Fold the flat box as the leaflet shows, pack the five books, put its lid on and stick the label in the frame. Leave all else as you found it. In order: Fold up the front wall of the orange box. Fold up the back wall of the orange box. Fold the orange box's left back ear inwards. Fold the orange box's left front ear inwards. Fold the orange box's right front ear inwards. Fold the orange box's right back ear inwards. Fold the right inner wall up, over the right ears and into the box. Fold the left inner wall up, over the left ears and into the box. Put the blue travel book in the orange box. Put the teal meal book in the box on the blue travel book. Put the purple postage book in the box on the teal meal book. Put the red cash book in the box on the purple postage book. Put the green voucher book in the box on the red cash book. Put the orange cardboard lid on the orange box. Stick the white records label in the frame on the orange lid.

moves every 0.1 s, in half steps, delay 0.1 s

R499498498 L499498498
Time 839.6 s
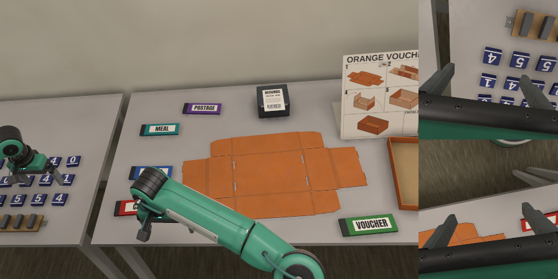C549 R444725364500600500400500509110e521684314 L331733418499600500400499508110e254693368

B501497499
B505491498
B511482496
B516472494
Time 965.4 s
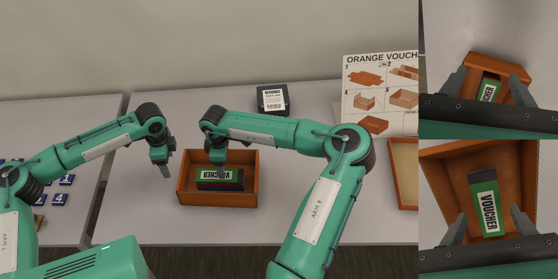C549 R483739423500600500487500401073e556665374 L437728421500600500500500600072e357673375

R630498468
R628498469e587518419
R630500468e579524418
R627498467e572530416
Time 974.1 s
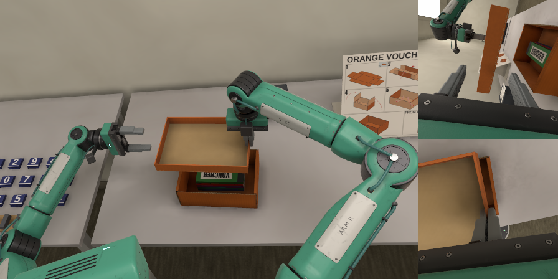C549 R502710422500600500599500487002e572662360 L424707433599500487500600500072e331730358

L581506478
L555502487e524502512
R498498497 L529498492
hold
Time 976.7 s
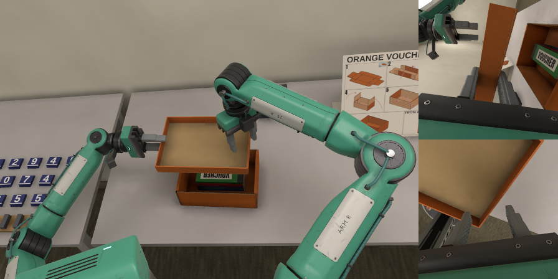C549 R498699412507599492579500561058e569658362 L440709429599500487501599512031e337733360

R485494462493408490500e481476504 L500496497604500486500
R483492463495408489506e482460496 L500498497605500488500
R483492463496410491500e484464495 L499498498605500488500
R483492466497410490506e488472494 L498496497604500486500
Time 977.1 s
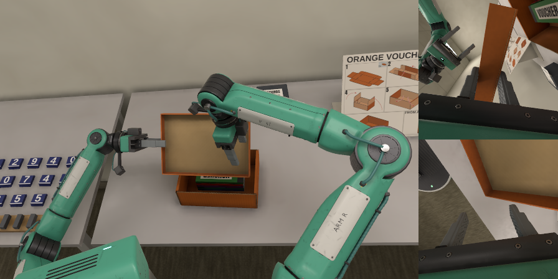C549 R495698404519598496523499597070e566653362 L440709429599501487510562578031e342739359

R484494467501408487500e490470490 L500498497605500485500
R482492469502408489506e495478489 L500498497607500487500
R478490466505408489500e503492493 L500498497607500487500
R479492468506410491506e510504493 L500500497604498486500
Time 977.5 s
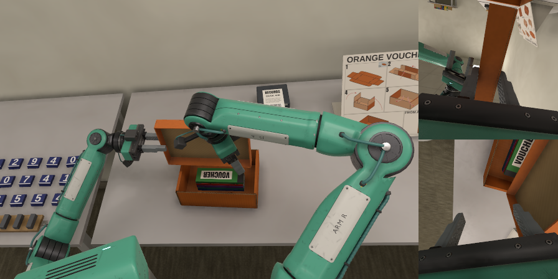C549 R491696398525596512457500590082e564647359 L440709429599501487513488598031e347744359

R478492469507408493500e516508491 L503504498604500486500
R477492468508408494506e521514488 L507514500602500490500
R474494467511408495500e527520486 L513524501600500492500
R473494466510410497506e533526484 L518534501600502494500
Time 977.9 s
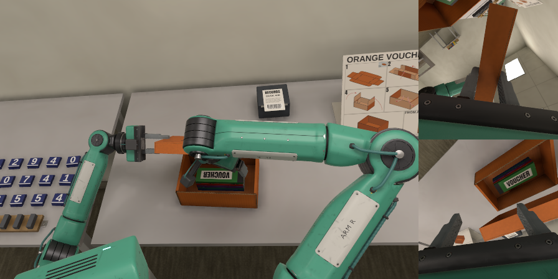C549 R486695391515593532409500542094e568648357 L441711429599502487509423563031e353748358

R470492465510410497500e537530483 L524544502598504496500
R477492472509428499500e531528485 L521538502576504496500
R489496485504464499500e516516491 L512520499538502497500
hold
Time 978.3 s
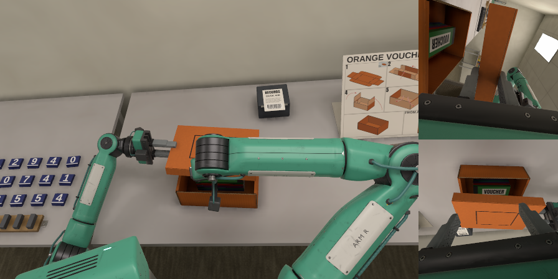C549 R481694385494590542401501486100e575654352 L446719430599506487507400506031e360752357

R496498498 L496498498
hold
hold
hold
L499496496
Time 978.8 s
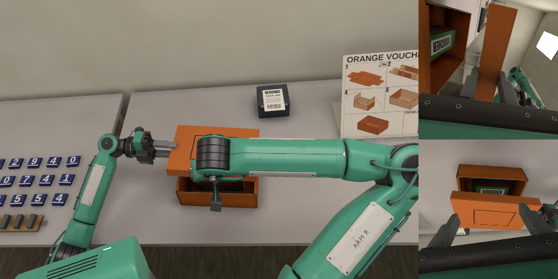C549 R481694385494591542401501486100e575654352 L446719430599506487507400506031e360752357

hold
hold
hold
L504524495
L510550493500498497500
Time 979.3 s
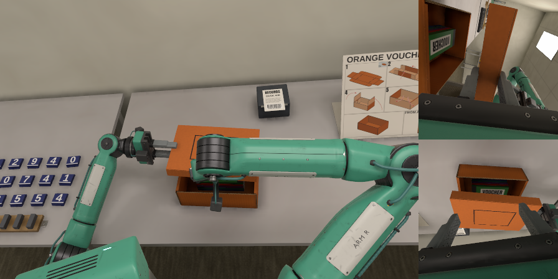C549 R481694385494591542401501486100e575654352 L446719430599506487507400506031e360752357

L512558496499498498500
L510550500498500501500
L506538501498500504500e502502499
L499530498498500504500
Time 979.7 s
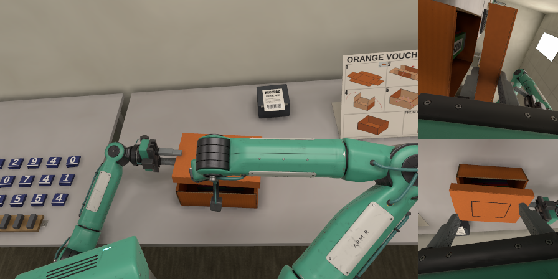C549 R481694385495591542401501486100e575654352 L448730430599506487507400507031e362757354

L490514493
L483504487498500501500
L481498484
L481498484502500499500
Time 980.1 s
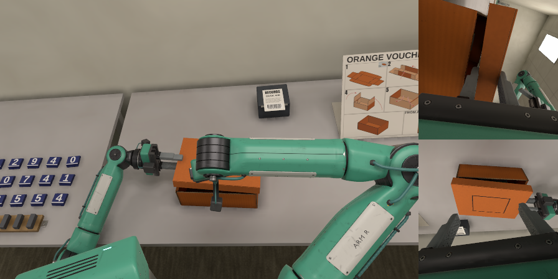C549 R481694385494591542401501486100e575654352 L446735429599508487509401508031e359758352

L488504487512500499500
L493508487517500500500
L500504493512502503500
L500496497506502508500
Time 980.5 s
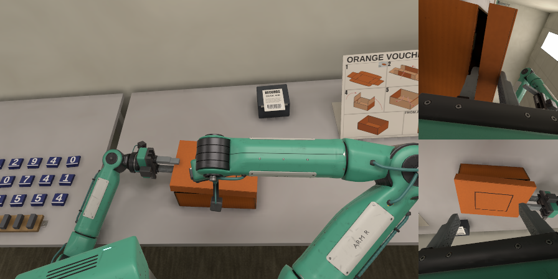C549 R481694385494591542401500486100e575654352 L445736427599509488509400501031e358760350

L502494499503502510500
L502498499
L502498499501500504500
hold
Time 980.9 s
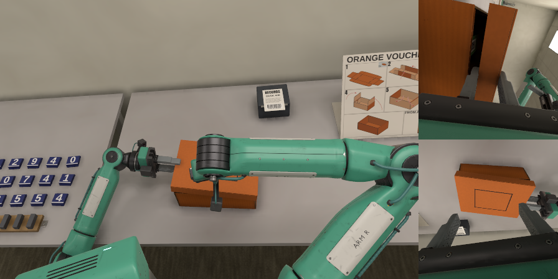C549 R481694385494591542401500486100e575654352 L445736427598514488514401498031e357758351

hold
hold
L498490497500500500515
L498484497
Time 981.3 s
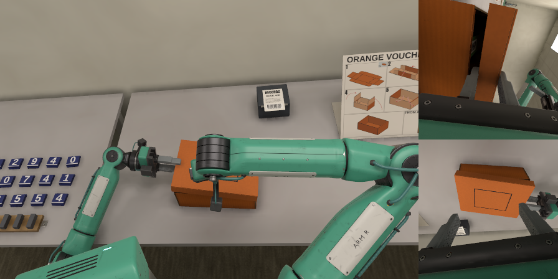C549 R481694385495591542401501486100e575654352 L445736427598515488515401498031e357758352

L497486500
L494494499
L487496499
L480498500
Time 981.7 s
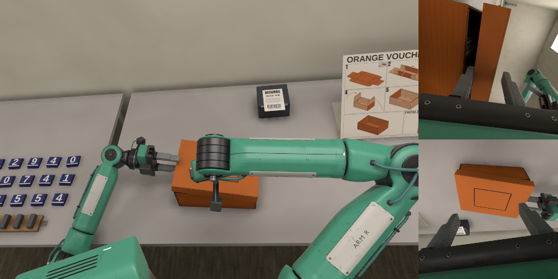C549 R481694385494591542401501486100e575654352 L445734427598516488516401498046e357757352

L476498500
L476500500501500502512
L490508503503500525500
L505518504505500548514e475442538
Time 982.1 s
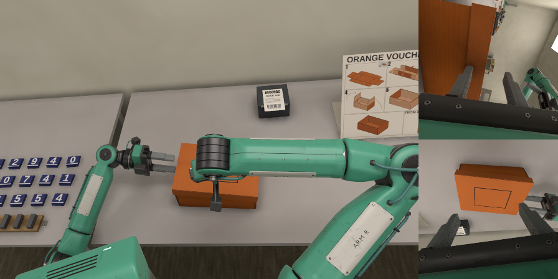C549 R481694385495591542401501486100e575654352 L440735428597522488522403498058e353755353

L512526503507500554500e479436540
L512534499507500547500
L505532496504500529500
L498524497
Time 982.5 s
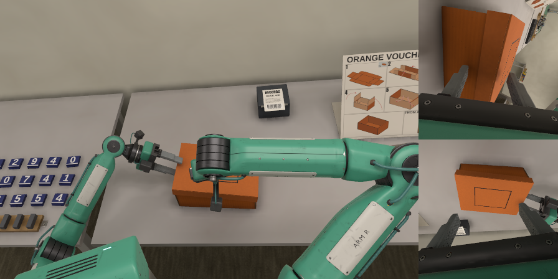C549 R481694385494591542401500486100e575654352 L443741428584553490552415494066e350745359

L489516498
L487512499
L490518500
L496528498
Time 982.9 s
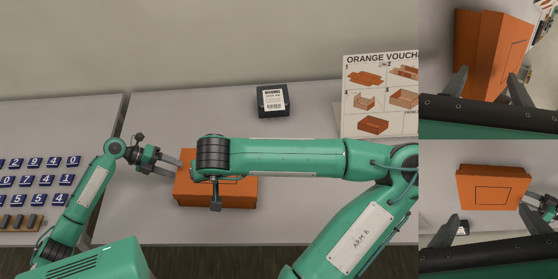C549 R481694385495591542401501486100e575654352 L441745428584553490553415494066e349746358

L499528496
L500520497
L499510498
L494498499
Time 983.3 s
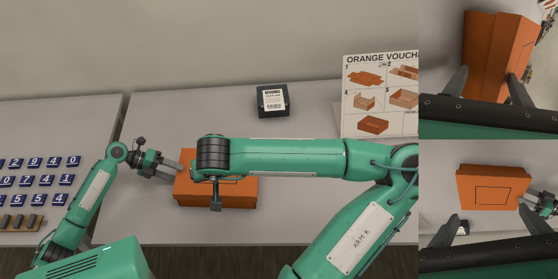C549 R481694385495591542401501486100e575654352 L441750428584553490553415493066e350748357

L476466500
L455432503
L445416506
L444424504
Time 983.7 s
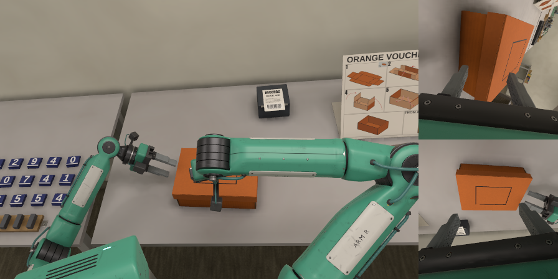C549 R481694385494591542401501486100e575654352 L433739429584553490553415494066e345744358

L464454501
L487482499
hold
hold
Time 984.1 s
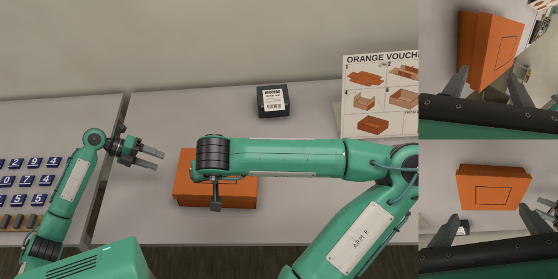C549 R481694385495591542401501486100e575654352 L429733430584553490553415494066e343741359

hold
hold
R450512489477514536496
R402522480453530571492
R388510485441540582500e500548524
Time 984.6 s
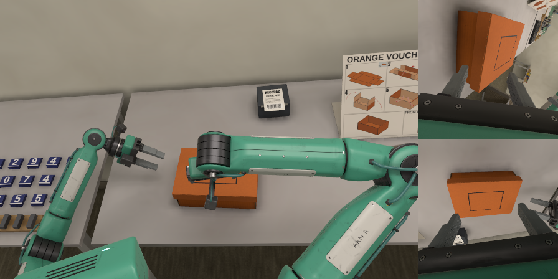C549 R474696384481593532402482494092e575655353 L429733430584553490553415494066e343741359

R395488495440544581495e506546515
R406468507439548579500e511550512
R416454521439552576496e508548511
R430444543438556575500e509546509 L499498498
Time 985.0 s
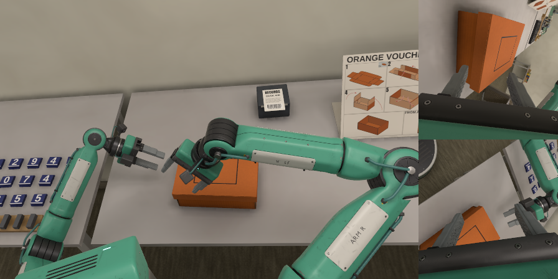C549 R453693384436577508432439541083e576665357 L429733430584553490553415494066e343741359

R445436567440556573496e509542506
R472428612459556577500e512538499
R494428645484556576495e512530496
R511450613499542553500
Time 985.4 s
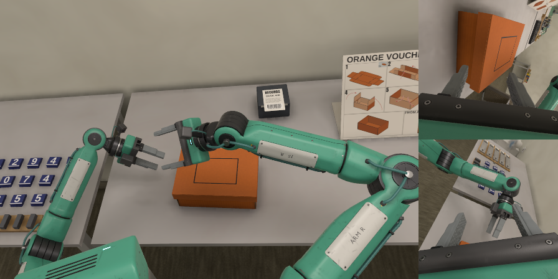C549 R444679403409537519492440580074e578673358 L429733430584553490553415494066e343741359

R515472561503524528500
R511482532503514515500
R510486527504512512500
R511488529505512511500
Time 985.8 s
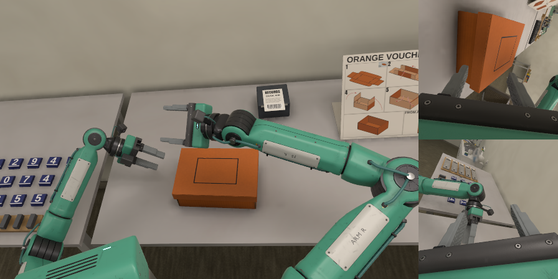C549 R447674417408517535519440578074e580674357 L429733430584553490553415494066e343741359

R513488528504512509500
R513488528503510510500
R513486528503510510500
R510490525503510510500e496470495
